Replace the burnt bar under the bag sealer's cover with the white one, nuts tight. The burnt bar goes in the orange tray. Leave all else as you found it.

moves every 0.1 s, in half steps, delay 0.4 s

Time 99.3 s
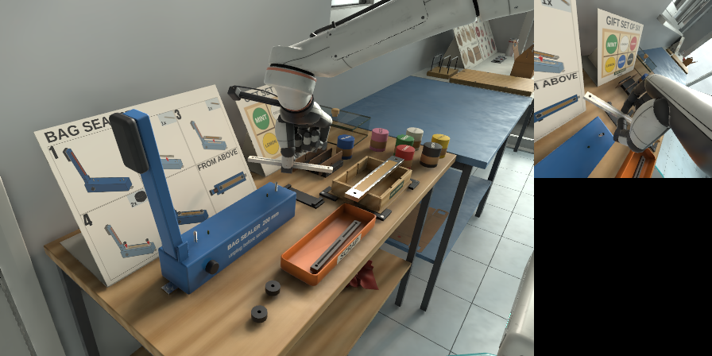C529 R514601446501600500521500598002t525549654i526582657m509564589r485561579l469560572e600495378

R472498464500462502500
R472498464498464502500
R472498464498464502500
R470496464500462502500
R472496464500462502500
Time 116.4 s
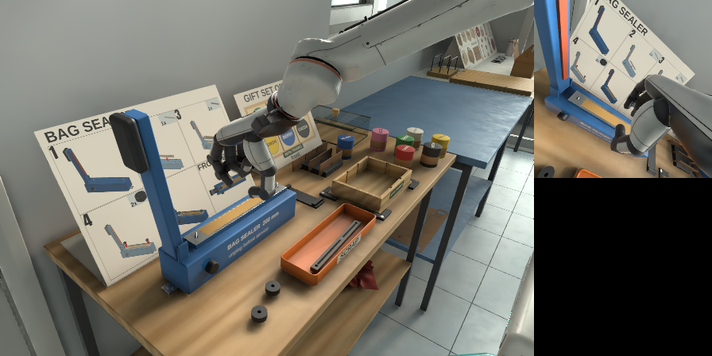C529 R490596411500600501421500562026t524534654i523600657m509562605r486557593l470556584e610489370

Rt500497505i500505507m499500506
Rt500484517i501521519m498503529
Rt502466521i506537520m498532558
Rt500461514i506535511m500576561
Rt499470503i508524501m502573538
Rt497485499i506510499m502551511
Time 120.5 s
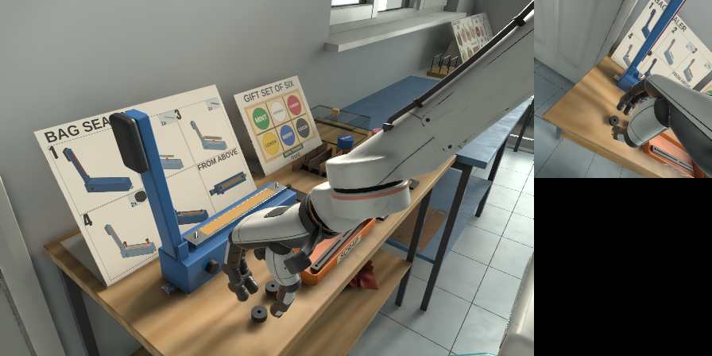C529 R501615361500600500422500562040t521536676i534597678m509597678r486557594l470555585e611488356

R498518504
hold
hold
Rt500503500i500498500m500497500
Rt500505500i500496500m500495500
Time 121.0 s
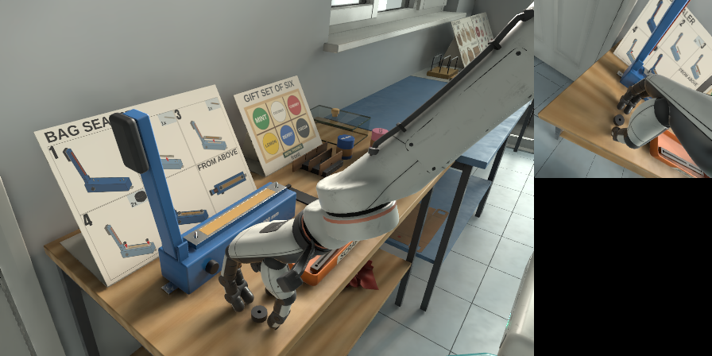C529 R499623362500600500422500562046t521533676i534599678m509599678r486557594l470555585e605490356

Ri500496500m500495500
Ri500496500m500495500
Rt500505500i500496500m500495500
Ri500496500m500495500
Rt500505500i500496500m500495500
Rt500506500i500496500m500495500
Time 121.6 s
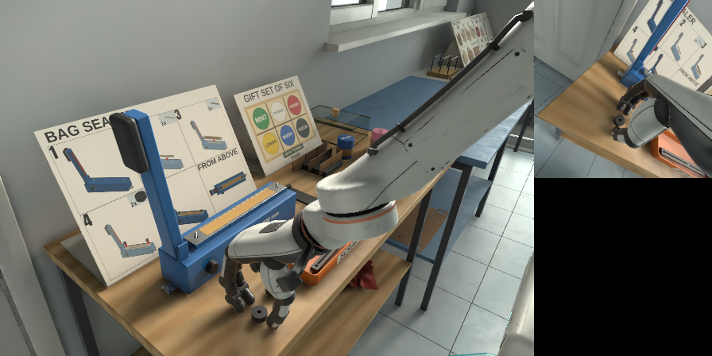C529 R499623362500600500422500562039t521535677i534595678m509594678r486557594l470555585e605490356

Rt500506500i500496500m500495500
Rt500507500i500496500m500495500
Rt501508499i500496500m500495500
Rt501509499i500495500m500495500
Rt500503499i500495500m500499500
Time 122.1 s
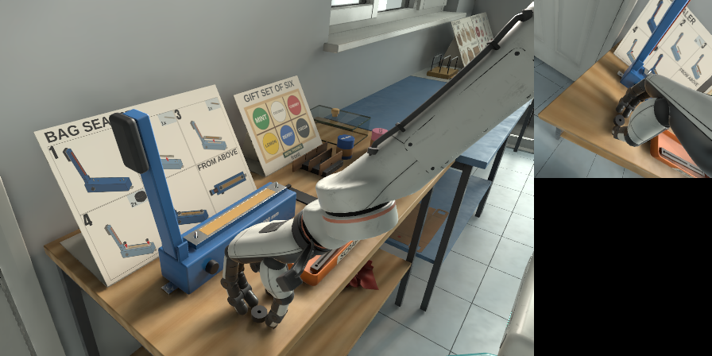C529 R499623362500600499422501562029t521538677i534589678m509586678r486557594l470555585e606490356

Ri500495500
Rt500507498i500499499m500497498r500500499
Rt501513497i499498498m500494497r500500496l501500497
Rt502519496i498495498m500492497l501501496
Rt502519495r500500496
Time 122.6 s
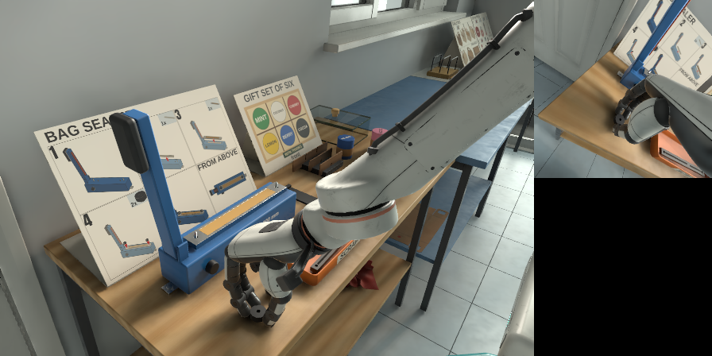C529 R499623362500600499422500562020t521541677i534584678m509582679r486557594l470555585e606490356

R502496502t501517496i499493498m499492497r500500496l501501496
R502468502r500500496
R502434500m499491496r500500496l501501497
R502406498r500501496l500501497
R500396502
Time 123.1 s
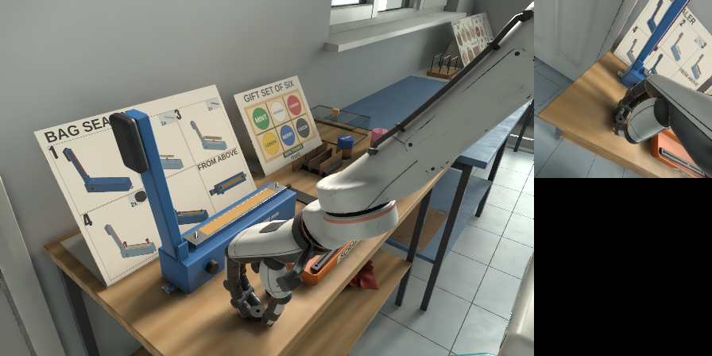C529 R499623362500600500422500562017t522544677i533584678m509581678r486557590l470556581e606490356

R485402517r499501496l500501497
R468420534
R447452555r499501497l500501497
R432482570
R423498577r500502498
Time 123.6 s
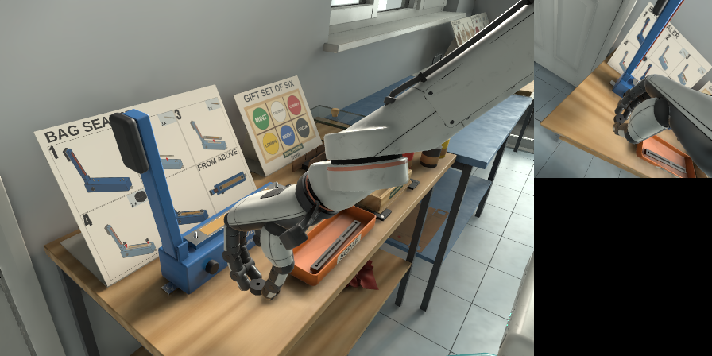C529 R498602363499600500422499562017t522544677i534583678m509581678r487558584l470558576e617485358

R425500576
R430502570
R438506562
R459518544
R483528523
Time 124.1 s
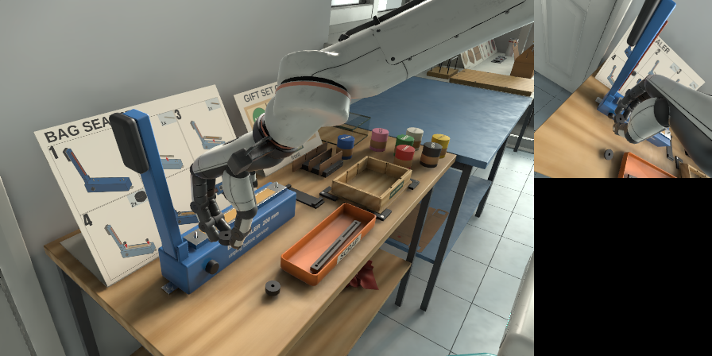C529 R483594377501600500422501562017t522544677i534583678m509581678r486559580l469559573e608489361

R496520506
hold
R502498500
hold
hold
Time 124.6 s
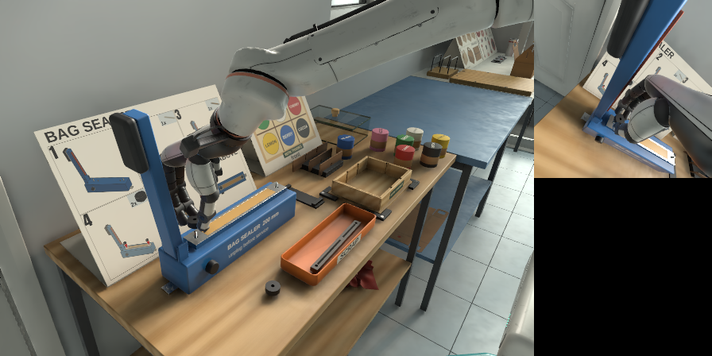C529 R469598390501600499422501562017t522544677i534583678m509581678r486560580l469559572e595497366

hold
R504498500
R504500500
R502504500
R502508500t499516496r499501499
R502510500
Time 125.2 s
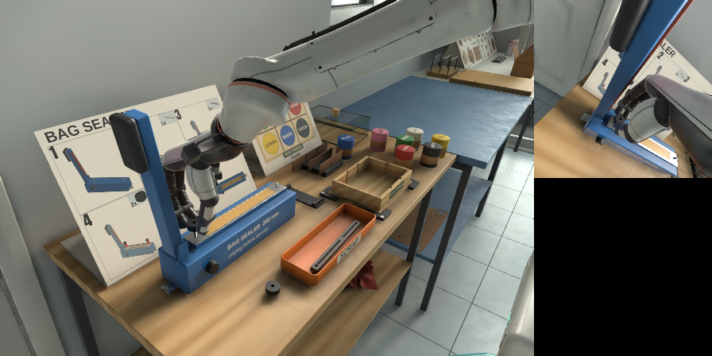C529 R469599391500600500422500562017t522544677i534583678m509581678r486560580l469559572e594497366

hold
hold
hold
R502502500
R502506500
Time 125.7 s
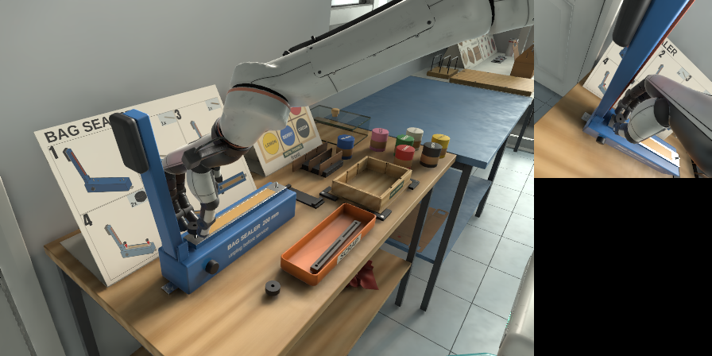C529 R469601391500600500422500562017t521544677i534583678m509581678r485560579l469559572e594497366

R502506500
R502504500500504500500
R502504502500516500500
R502504500500530500500
R502504500500538500500
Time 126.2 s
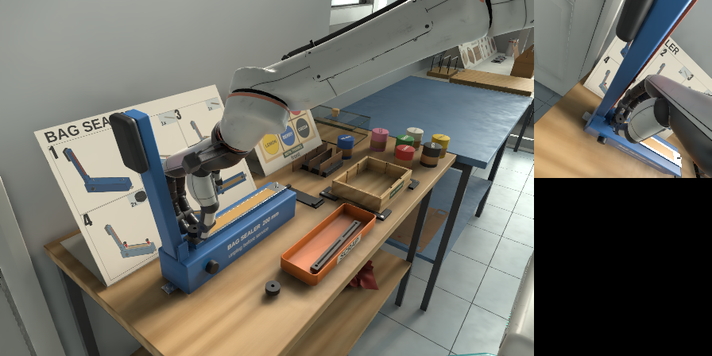C529 R469602390500600500422500562017t521544677i534583678m509581678r485560579l469559572e593498366

R502504500500536500500
R502502500500522500500
Rt502517495m500492497r500501500
hold
hold
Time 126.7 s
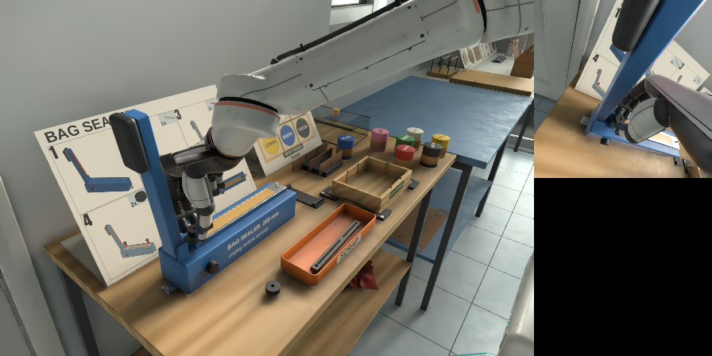C529 R469602390499600500438500579017t520543677i534582678m509581678r485560579l469559572e591500364

Rt501508498i499497499m500496498
Rt500500501i500499500m499500500r500499500l500500501
Rt500499500i500501500m500501500l500500501
Rt500499500i500502500m500502500l501500500
Rt500499499i500503500m500502500l500500499
Rt500498500i500503500m500503500
Rt501493500i500509500m500513500r500499502l501498503
Rt501489500i500514500m500517500r500498509l502497505
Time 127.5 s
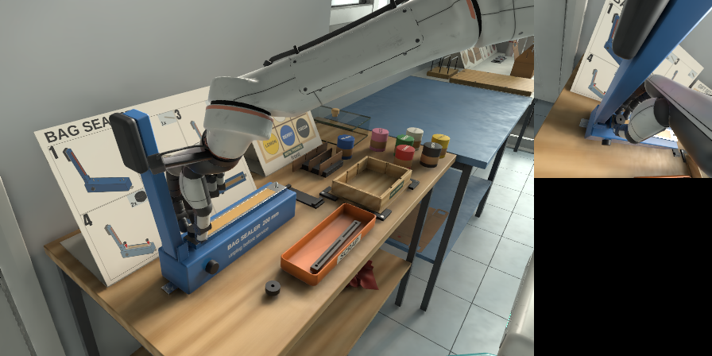C529 R469602391500600500443500582020t519541678i534583678m508582678r486560580l468559573e589501363

Rt502493499m500513500l501498508
Rt501498499r500499505
Rt501501500r500500503l500500503
Rr500500503l501500502
R502498504498496500500r500500503l501500502
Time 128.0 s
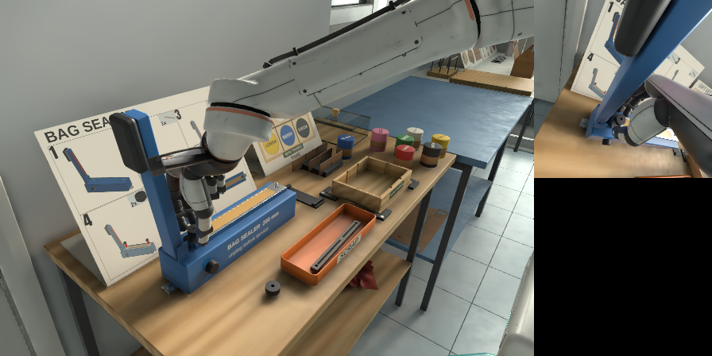C529 R469603390500600500443500582043t520532677i534596678m509598678r486558585l469556576e589501363

R503498512494490504500r500500503l500500502
R505498518488484505500r500500503l500500502
R505498520484478507500
R503498524481476509500l501499501
R503496524483476509500l501499501
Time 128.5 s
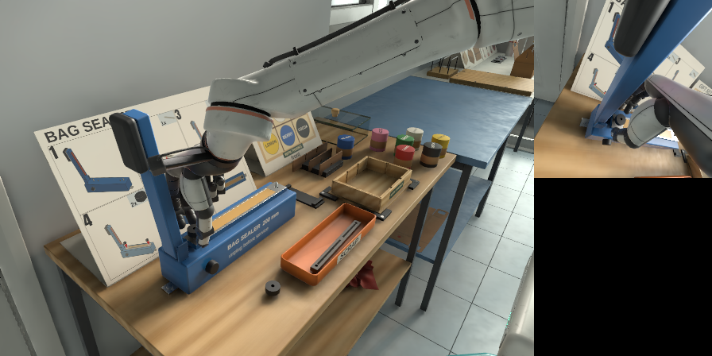C529 R469603391500600499441501581046t521532677i534600678m509600678r486558591l470556582e590500364

R503494522485480509500
R501494516488484507500
R496496502492490506500
R487498479
R478498471
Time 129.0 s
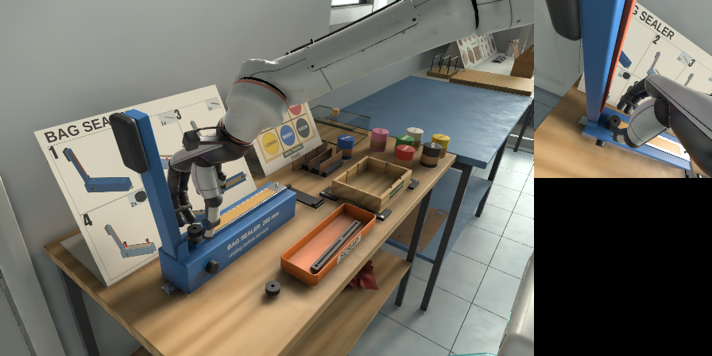C529 R469603396496599484425508566047t521532677i534600678m509600678r486558594l470555585e594498371

R466496474t503502500
R459496489t505506499
R457496511t505510499
R470496532t502512498
R489496549t499511498
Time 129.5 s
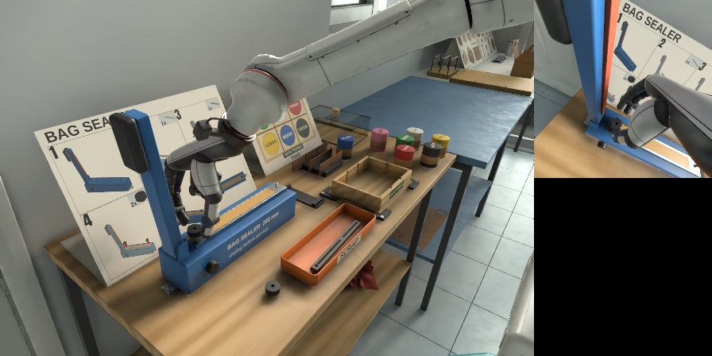C529 R465603393494598479421509561052t517526677i534600678m509600678r486558594l470555585e591500372

R515496547t496507499
R538498530t497501500
R546496507500500502500t498496501
R541496484t499495501
R528498466t500494501
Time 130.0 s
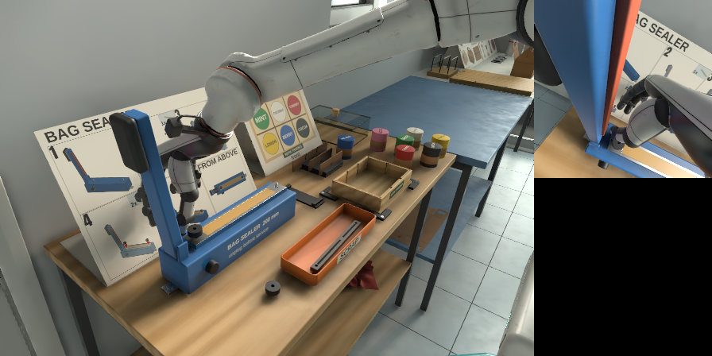C529 R457603397495598479421509561043t525536676i534600678m509600678r486558594l470555585e586505374

R509500456t501494501
R489500457t504493501
R470498466t508496501
R459498487t510502501
R457498511t508506500
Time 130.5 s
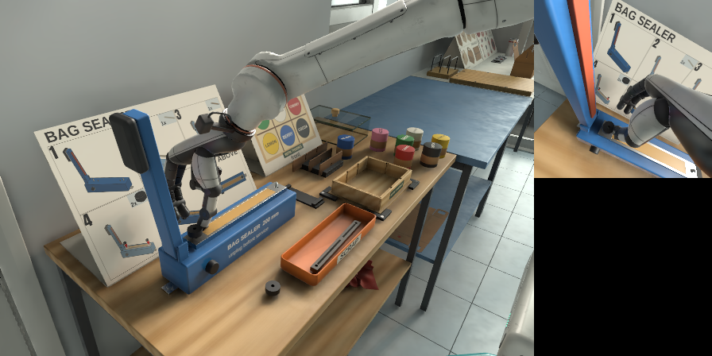C529 R466603398493597479421508561041t517538676i534600678m509600678r486558594l470555585e593499374

R468496532t504509499
R489494547t500510499
R513496547t497508499
R538500532t494504500
R546498507t495500500
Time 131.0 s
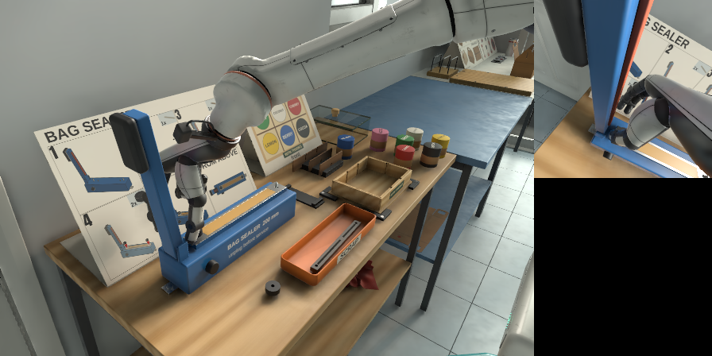C529 R458603393494597478421509561053t526526678i534600678m509600678r486558594l470555585e587504373

R543498483t495495500
R530498466t496491501
R509500456t499490501
R487500457t503491502
R470498468t507494501
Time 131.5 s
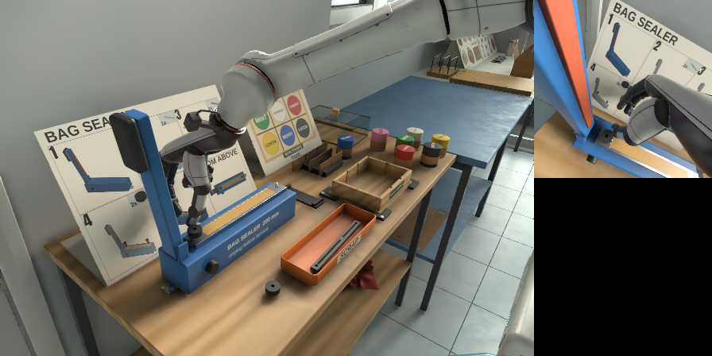C529 R463603401493597478421508561037t524541676i534600678m509601678r486558594l470555585e590501375

R459496487t509500501
R457496511t508506500
R468496530t505510500
R487496547t501512499
R513496549t497510499
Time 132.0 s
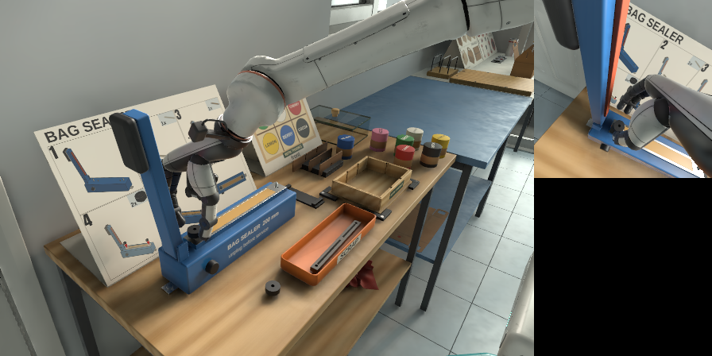C529 R463603392494597478421509561055t518523677i534600678m509601678r486558594l470555585e590501372

R538500534t493505499
R546498507t495501499
R543498483t495497500
R528498466t497494501
R509498456t499492501
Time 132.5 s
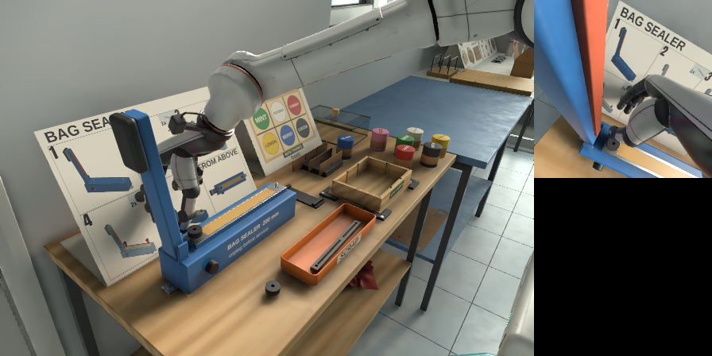C529 R458603400494597478421509561044t526535677i534600678m509601678r486558594l470555585e587504375

R489500457t503491502
R468498466t508493502
R457498485t510499501
R455496511t509506500
R468496532t505509499
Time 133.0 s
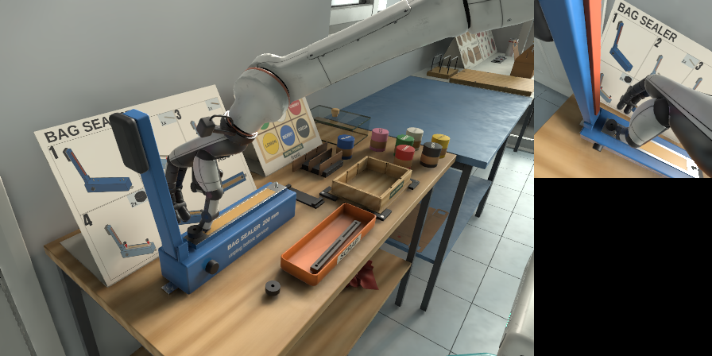C529 R467603396493597479421508561042t513537675i534600678m509601678r486558594l470555585e594498373

R487496547t501511499
R513496547t497509498
R538498532t494504499
R546498509t495500500
R543498483t495496501
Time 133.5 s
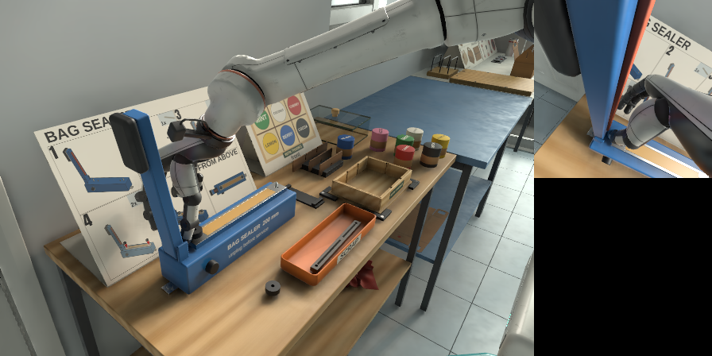C529 R458604394495597478421509561052t527526678i534600678m509601678r486558594l470555585e587504373

R528498466t496492501
R507498456t499492501
R496500462t503491502
R495498478t507494502
Rt508499501
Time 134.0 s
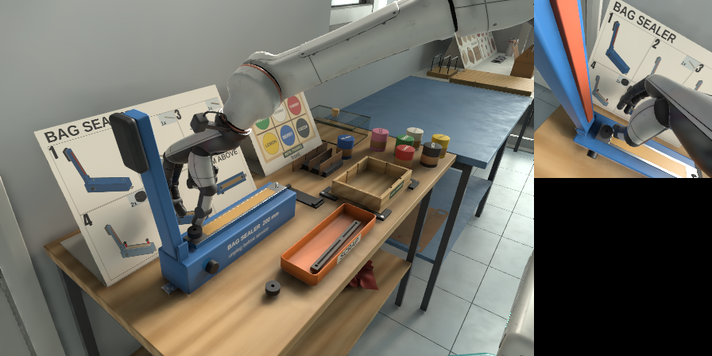C529 R466603399493597478421508561040t519539675i534600678m509601678r486558594l470555585e593499374

Rt506502500
Rt505504500
R490496495t503505499
R473496484t502506499
R462498492t501507499
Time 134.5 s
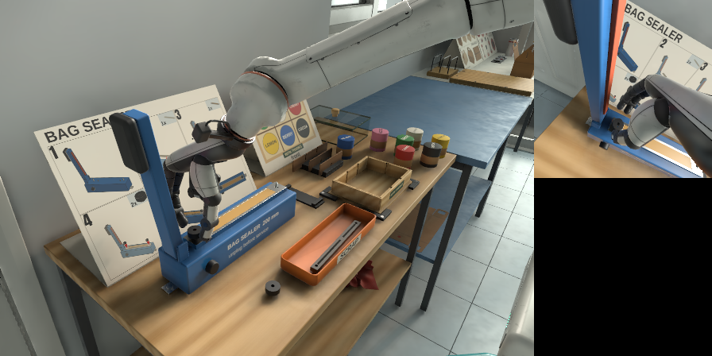C529 R466604393494597478421509561052t521527677i534600678m509601678r486558594l470555585e593499372

R459498514t500508499
R470498534t499506499
R491498550t497505499
R517498547t498500500
R540498532t498498500
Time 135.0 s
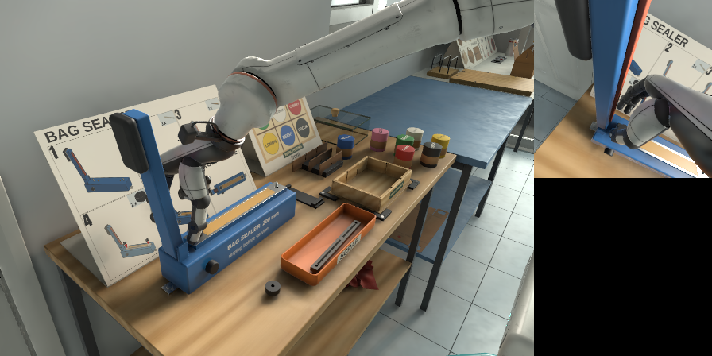C529 R461603391494597478421509561049t524530677i534600678m509601678r486558594l470555585e589501371

R550496507t499497501
R547496483
R532498464
R511500453t501497500
R487500453t503496500
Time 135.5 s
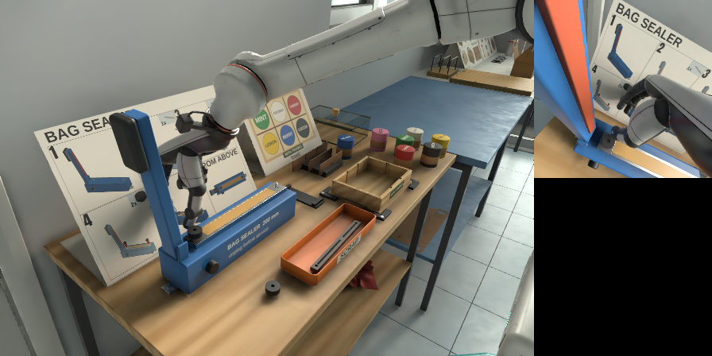C529 R462604402494597478421509561044t522535676i534600678m509601678r486558594l470555585e590501375

R464498466
R453498487t506502500
R453496513t505506500
R468496534t502507500
R491496550t500507499
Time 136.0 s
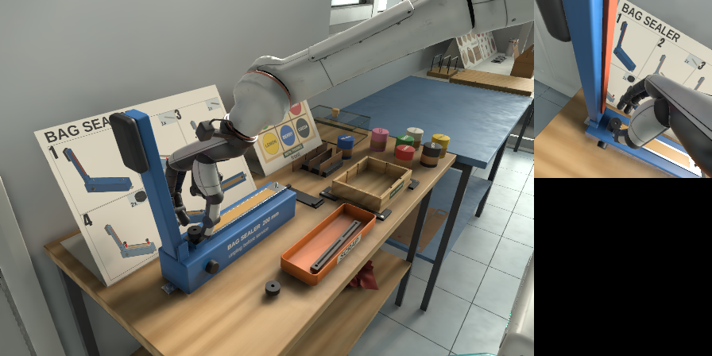C529 R466604393493597479421508561049t517530677i534600678m509601678r486558594l470555585e593498372

R517498549t498504499
R540498534t496502500
R548496509t497499500
R545498483t497497501
R530500464t499496501
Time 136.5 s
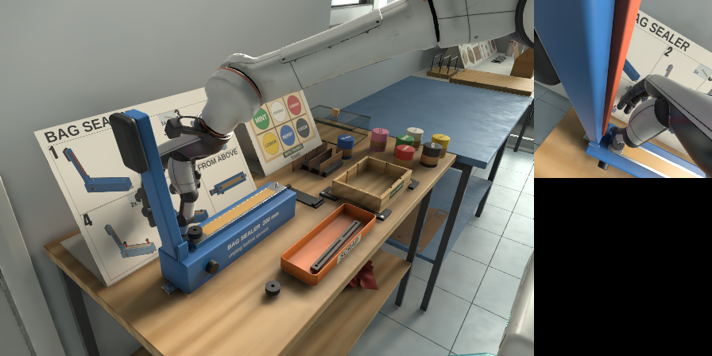C529 R457603397494597478421509561045t526534677i534600678m509601678r486558594l470555585e586505374

R509498452t500496501
R487498453t503495501
R466498464t506497500
R455498487t507501500
R453496515t505505499
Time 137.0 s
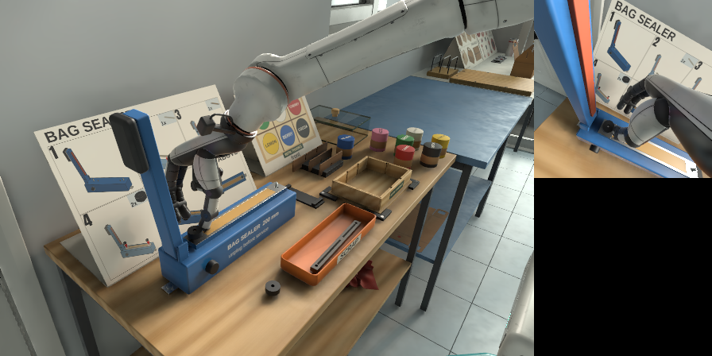C529 R467603398493597479421508561043t519536676i534600678m509601678r486558594l470555585e594498373

R466496536t502507499
R489496549t500507499
R517496549t497505499
R540498534t496502500
R548498509t497499500
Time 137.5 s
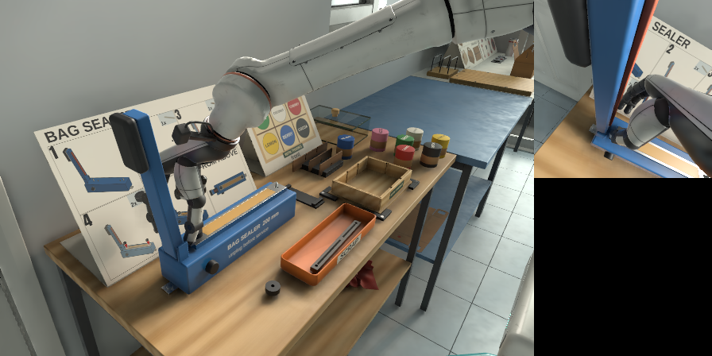C529 R459604392494598479421509561051t524528677i534600678m509601678r486558594l470555585e588503372

R547498483t497496501
R530498464t499496501
R509498452t500496501
R499498456502496498500t503496501
R498498472508488498500t506497501
